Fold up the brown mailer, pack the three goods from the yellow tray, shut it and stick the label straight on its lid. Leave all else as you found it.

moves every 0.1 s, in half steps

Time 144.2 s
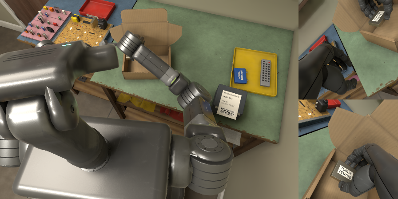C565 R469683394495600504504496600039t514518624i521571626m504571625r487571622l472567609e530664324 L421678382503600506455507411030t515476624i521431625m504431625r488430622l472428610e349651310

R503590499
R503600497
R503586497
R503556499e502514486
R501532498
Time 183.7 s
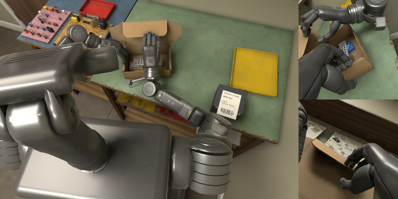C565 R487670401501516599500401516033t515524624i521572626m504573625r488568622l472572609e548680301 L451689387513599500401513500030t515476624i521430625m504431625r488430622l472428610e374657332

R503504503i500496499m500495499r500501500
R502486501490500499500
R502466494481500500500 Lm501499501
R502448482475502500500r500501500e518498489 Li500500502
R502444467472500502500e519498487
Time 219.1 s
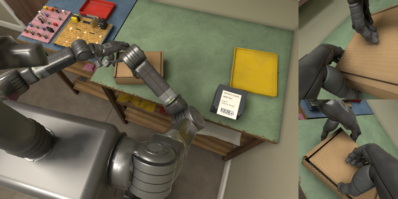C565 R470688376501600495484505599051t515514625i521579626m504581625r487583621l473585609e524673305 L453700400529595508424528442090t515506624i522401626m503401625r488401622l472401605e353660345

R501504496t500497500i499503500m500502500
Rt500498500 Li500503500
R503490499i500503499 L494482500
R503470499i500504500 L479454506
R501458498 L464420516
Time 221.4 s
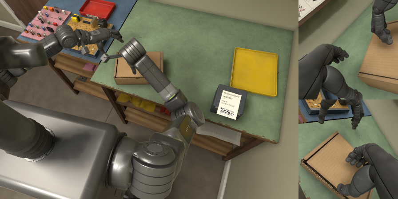C565 R470681376501600494484506599056t515511625i521582626m504582625r487583621l473585609e523670308 L445683404528596508423528442090t515506624i521401626m503401625r488401622l472401605e345650347

R501498511500498500500 L501496509 B494503495
R504498514500496500500 L503496511502496501500 B492505494
R507498519 L503498516502496501500 B490506493
R504498522502496501500 L500498519500496500500 B489506491
R503498524502496501500 L500496521500496500500 B488507490
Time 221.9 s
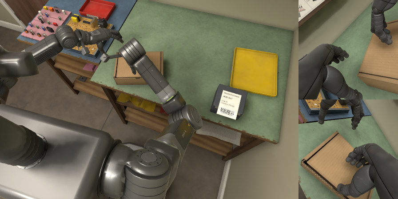C565 R470681376501600494485506599056t515511625i521582626m504582625r487583621l473585609e520669304 L445683404528596508423528442090t515506624i521401626m503401625r488401622l472401605e345651347

R507498525500494500500 L502496521500496500500 B487507490
R508498528 L501498523500494500500 B486508489
R507496530500496500500 L503498524 B486508489
R506498529502496501500 L502498526502494501500 B485508488
R505496531502494501500 L500498525 B485508489
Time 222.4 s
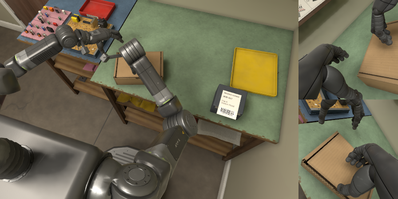C565 R470681376501600493484507599056t515511625i521582626m504582625r487583621l473585609e515666298 L445683404528596508423528442090t515506624i521401626m503401625r488401622l472401605e346650346

R508498528502494501500 L503496524500494500500 B485508489
R506498527 L501496523 B487508489
R507500525500496500500 L504498522500494500500 B487508489
R507496525500496500500 L502498521 B488507491
R505498523501496498500 L503498518502496501500 B489506492
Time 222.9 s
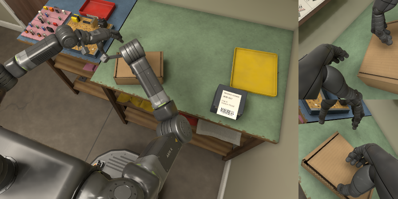C565 R470681376501600493484507599056t515511625i521582626m504582625r487583621l473585609e510663293 L445683404528596508423527442090t515506624i521401626m503401625r488401622l472401605e346650345

R505496516 L502496515 B491505493
R506498514502498501500 L503496511500498500500 B492504493
R505498512 L501498511500496500500 B494503495
R502498507500498500500 B496503497
R501498503500498500500 L501498503 B498502498
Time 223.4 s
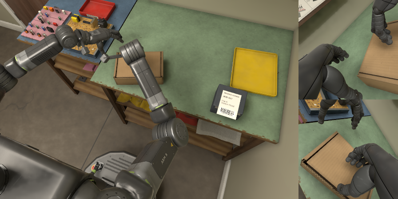C565 R470681376501600494485506599056t515511625i521582626m504582625r487583621l473585609e507662290 L445682404528596509424528442090t515506624i521401626m503401625r488401622l472401605e346650345

hold
hold
hold
hold
hold
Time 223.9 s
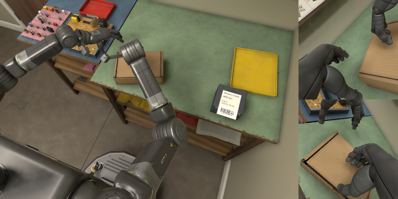C565 R470681376501600494484506599056t515511625i521582626m504582625r487583621l473585609e506662290 L445683404528596509423528442090t515506624i521401626m503401625r488401622l472401605e346650345

hold
hold
R540498466502500501500t500502500i500498500m500498500r500498500l500497500 L502492482496518511500t500497500i500502500m501503500r500501500l500502501
R579498437506502500500t500508500i500492500m500492500r500492500l500491500 L503486463492538525500t500492500i500507500m501509500r500507500l500507503
R609500413523506499500t500501500i500499500m500499500r500494500l500494500 L505480451488550532500t500491500i500509500m500506500r500506500l500504502
R609502407538510499500t500509499i500496499m500498499r500494500l500495500 L507480445488552532500t500492501i500503501r500507500l500504502
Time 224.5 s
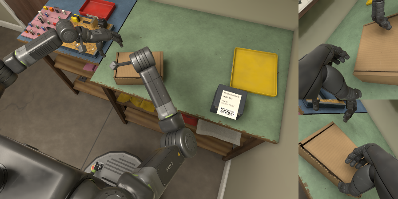C565 R482681367501600500486501599047t515516625i521577626m504577625r487577621l473578609e516666279 L445681399517599500411515457076t515499624i521408626m504408625r488406622l472406608e349645348

R608502404548514500500t500501500i500497500m500497500r500498500l500497500 L504482447488552532500t500499500i501500500m500502501r500501500l500501500
R605502407551514499500t500504500i500495500r500496500l500496500 L503482451488550530500t500497500i500503500m500505501r500504500l500504501
R604502409552514500500t500503500i500496500m500496500 L502486467491534520500i500501499r500504500
R604504409551514499500t500504500i500498500m500499500 Li500502500m500503500
R604502409551514499500t501514497i500493499m500496499r500499500 Lt500497500
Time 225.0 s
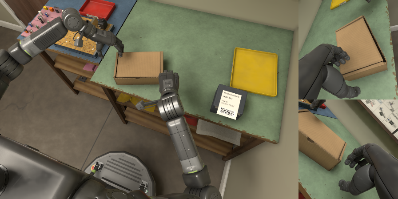C565 R504682349503594535496465594038t515520624i521573625m504574625r487573621l473574609e529672235 L445678389497600491401495486068t515494625i521410626m504412626r488411622l472410608e357640352

R602502409551514497500t500501500i500499500m500499500 L498498499500500500500t501487499i500507500m500504499
R604504409553514498500t500508498i500495499m500497499 Lt500501500i500499500m500500499
R604506411553514498500t499494501i500502500m500499500 Lt500503500i500501500m500499500
R605508412553514498500
R606508410553514498500i500503501
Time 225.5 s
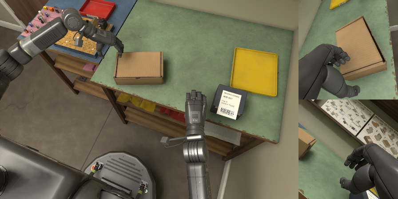C565 R529681329510571570504430571029t515526623i521569625m504571625r487572621l473574609e522668198 L444678389496599491401495487065t515492625i521412626m504413625r488412622l472410609e358640352

R606510410553516498500t500498501 Lt500501500
R605510412549516499500
R607510414536512499500
R602510421519506500500
R570530451
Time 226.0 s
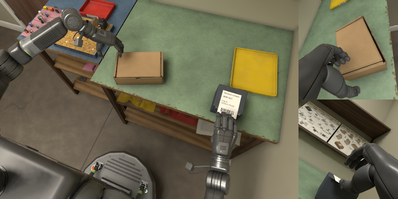C565 R556682308519541589508409540034t515522625i521572626m504571625r487572621l473574609e515666188 L444678389496599491401495487066t515493625i521413626m504413625r488412622l472410609e358640352

R532552485
R505548506
hold
hold
hold
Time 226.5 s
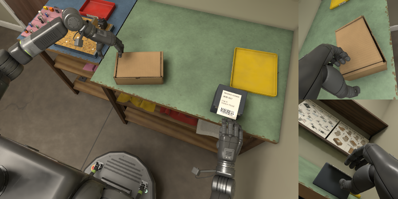C565 R560690306519540590508409540034t515522625i521572626m504571625r487572621l473574609e516667190 L445678389496599491401495487066t515493625i521413626m504413625r488412622l472410609e358640352

hold
hold
L497500501
R499498502 L497502503
hold
R497498501 L497500501
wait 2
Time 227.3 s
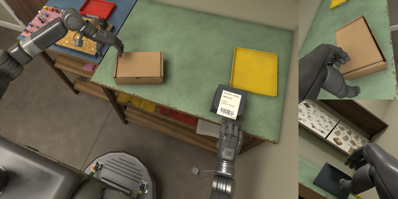C565 R560690306519541589509409540034t515522625i521572626m504571625r487572621l473574609e516667190 L444679389496599491401495487066t515493625i521413626m504413625r488412622l472410609e358640352

R509498530
R520498557
R524496562
R518498543500502500500
R508498521
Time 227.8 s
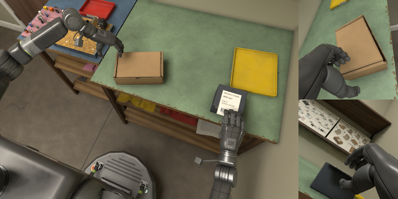C565 R564690316519541589509409540034t515522625i521572626m504571625r487572621l473574609e520670199 L444679390496599491401495487066t515493625i521413626m504413625r488412622l472410609e358640352

hold
hold
hold
hold
Rt500506500i500494500m500496501r500495500l500495500
hold
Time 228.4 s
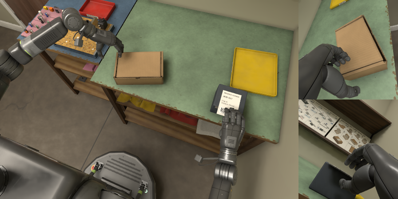C565 R564690317520540589509409539032t515523625i521570626m504570625r487571621l473573609e520670200 L444679390496599491401495487066t515493625i521413626m504413625r488412622l472410609e358640352

Rt500506500i500494500m500495500r500495500l500495500
Rt500505500i500494500m500494500r500495500l500495500
Rt500505500i500494500m500494500r500495500
Rt500505500i500494500m500495500r500495500l500496500
Rt500505500i500494500m500494500r500495500l500496500
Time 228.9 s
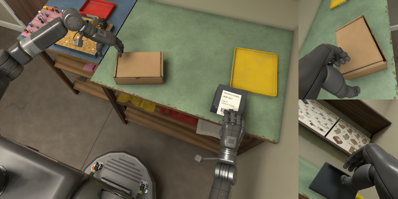C565 R564690317520540589509409539015t515532625i521561626m504562626r487563621l473566609e520670199 L444679390496599491401495487066t515493625i521413626m504413625r488412622l472410609e358640352

Rt500505500i500494500m500494500r500495500l500496500
Rt500505500i500494500m500494500r500495500l500496500
Rt500505500i500494500m500494500r500495500l500496500
Rt500506500m500494500r500495500l499496500
Rt500502499i500497499m500499499r500494500l500495500
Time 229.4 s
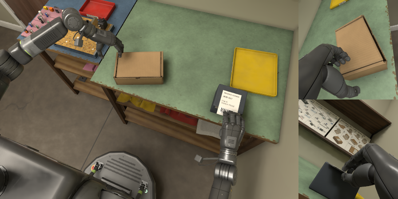C565 R564690317520540589509408539001t515538625i521553627m504554626r487555622l473559609e520670199 L444679389496599491401495487066t515493625i521413626m504413625r488412622l472410609e358640352

Rt501507497i499495498m500499498r500492500l500490500
Rt501511495i499494497m500498497r500494500
Rt502514495r500498499
R498500499i500496498m500498499r501497499
Ri500496498m500499500
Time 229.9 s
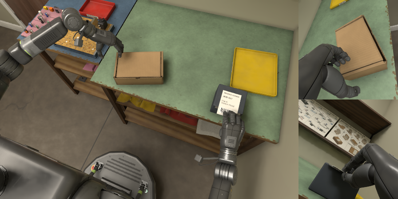C565 R564690317520540589509408539000t515538624i521551626m504552624r487550622l473549609e520670200 L444679390496599491401495487066t515493625i521413626m504413625r488412622l472410609e358640352

Ri500496498r501497499
Rt501513496
hold
hold
R497482497
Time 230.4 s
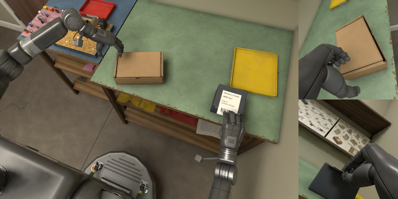C565 R564690317520540589509408539000t515539624i521551626m504552624r487550622l473549609e520671200 L444679390496599491401495487066t515493625i521413626m504413625r488412622l472410609e358640352

R494458494
R488422490502496501500
R476400488504492499500
R451406510507488498500t502510496m500497498
R422432536509488499500
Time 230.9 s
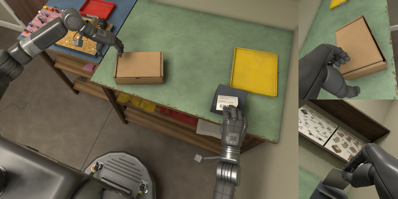C565 R558672317515538591507407537000t514540624i521550625m504553624r488547621l473549609e522665194 L444678389496599491401495487066t515493625i521413626m504413625r488412622l472410609e358640352

R402460559508488501500
R397480566508490501500
R397490568508490501500
R397496568509490499500
R396496570509488499500
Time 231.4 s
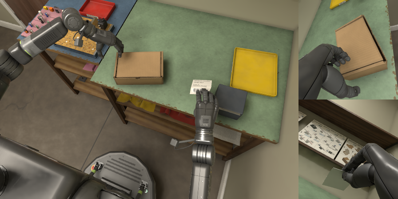C565 R534668333507531595504405531000t514539624i521549625m504552624r488547621l473549609e516676203 L444679390496599491401495487066t515493625i521413626m504413625r488412622l472410609e358640352

R396500570507488498500
R399500569506488500500
R397502568506488500500
R399502569508488501500
R396504570508488501500
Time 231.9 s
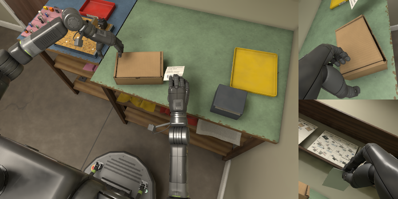C565 R509669350498525597501403525000t514539624i521549625m504552624r488547621l473549609e508686219 L444679390496599491401495487066t515493625i521413626m504413625r488412622l472410609e358640352

R398504571508490501500
R399504569506490500500
R399504569507490498500
R399504567507488498500
R399504569506488500500
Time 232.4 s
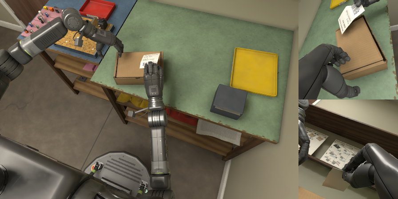C565 R485670367490520598498402520000t514539624i521549625m504552624r488547621l473549609e496691237 L444679390496599491401495487066t515493625i521413626m504413625r488412622l472410609e358640352

R404502564506488500500
R436500543
R472498516
hold
hold
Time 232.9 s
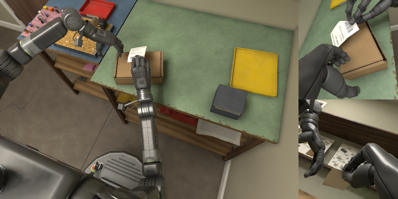C565 R474670375486517598497402517000t514539624i521549625m504552624r488547621l473549609e490692247 L444679390496599491401495487066t515493625i521413626m504413625r488412622l472410609e357640352

hold
Rt503511497i500499499m500497499
hold
R503500497502500501500
hold
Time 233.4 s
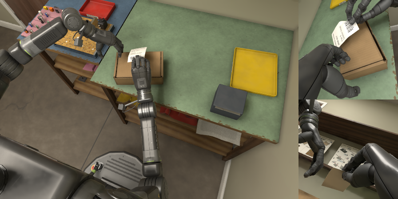C565 R474670374486517598498401517000t515540624i521550625m504553624r488547621l473549609e491691247 L444679390496599491401495487066t515493625i521413626m504413625r488412622l472410609e357640352

hold
hold
R499512497498502508500
R499528496496502518500 L504498499
R498540493497502524500 L527502500
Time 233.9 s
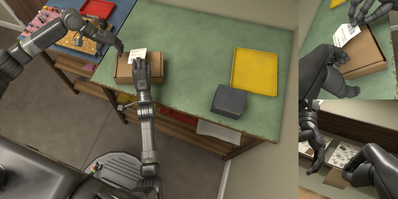C565 R474674374486517597505402518000t515540624i521550625m504553624r488547621l473549609e488692247 L445679390496599491401495487066t515493625i521413626m504413625r488412622l472410609e358640352

R500538494497504522500 L554506500
R500532500498502514500 L573510500
R501526504498502508500m500496498 L577512501
R502516507497500503500 L575512503
R499510504494500500500 L571512501
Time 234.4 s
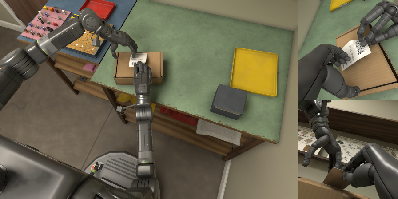C565 R474681375486518597514403520000t515540624i521550625m504552624r488547621l473549609e483693247 L459682391496599490401495487066t515493625i521413626m504413625r488412622l472410609e373640353

R500504500 L548518500
R501500498496500499500 L521526498
L501532498
L496530499
L498518499
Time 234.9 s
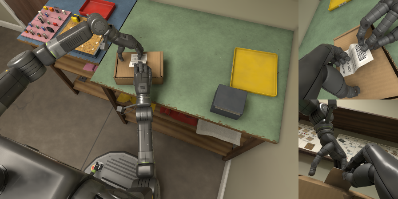C565 R474682375486521597513404523000t515539624i521550625m504552624r488547621l473549609e484693247 L466687391497600491401496487065t515493625i521413626m504414625r488412622l472410609e379642352

hold
hold
hold
Lm499498502
Lm499497502
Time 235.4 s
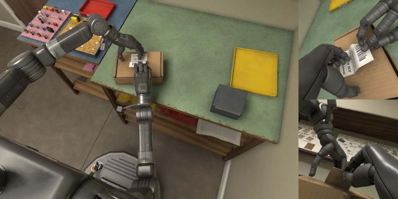C565 R474682375486521597513404523000t515539624i521550625m504552624r488547621l473549609e484693247 L466687391498600491401497487065t515493625i521413626m504414624r488412622l472410609e379642352

Rt502508497i500501500
Rt501503499i500499500m500499499
Rt500499500i500501500m500501500r500501500l500501500 Lm499496502
Rt500499500i500502500m500502500r500502500l500502500
Rt500498500i500502501m500502500r500503500l500503500 Lm499495502
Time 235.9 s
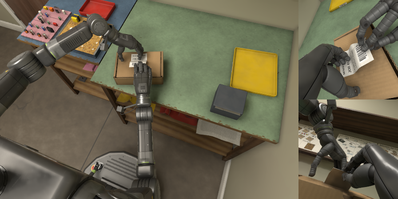C565 R474681375486521597513404523000t514537625i521549625m504554624r488548621l473550609e484693247 L466687391498600491401497487065t515493625i521413626m504414625r488412622l472410609e379642352

Rt500498500i500504501m500503500r500503500l500503500 L496512499
Rt501495500i500504500m500506501r500507500l500506500 Lm499495501
Rt501491500i500512501m500508501r500509500l499509500 Lm499494501
Rt501491500i500512501m500506501l500507500
Rt502492499i500508499r500508501l500507500
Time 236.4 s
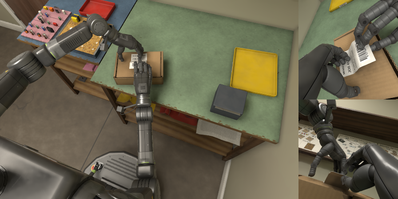C565 R474681375486521597513404523019t514529624i521562627m504562625r488558621l473560609e484693247 L466687391498600492401497487065t515493625i521413626m504414625r488412622l472410609e379642352

Ri500502499l500505500
Rt502498500 Lm499493502
hold
Rt502501501l500501500
Rt502502501
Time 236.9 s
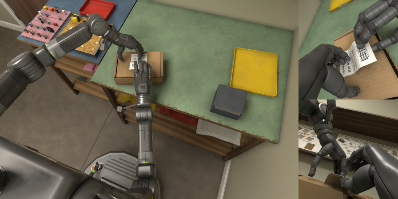C565 R474681375486521597513403523021t514526624i521563626m504562625r488563622l473565609e484693247 L466687391498600492401497487065t515493625i521413626m504414625r488412622l472410609e379642352

R499498496 Lm500492502
R499498491t503502500
R498500487t503502500
R500500487 Lm499492501
R500498487t500502500 Lm499492501
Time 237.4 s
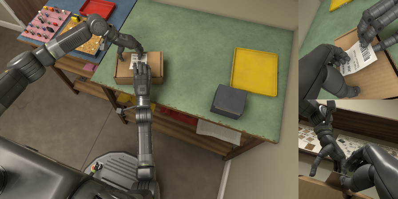C565 R474681373486521597513403523018t517529624i521563626m504562625r488563622l473565609e483693245 L466687391498600492401497487066t515493625i521413626m504413625r488412622l472410609e379642352

R502498488t498502500
R502500488t498502500 Lm499492501
R502500488
R500498487
R500498485
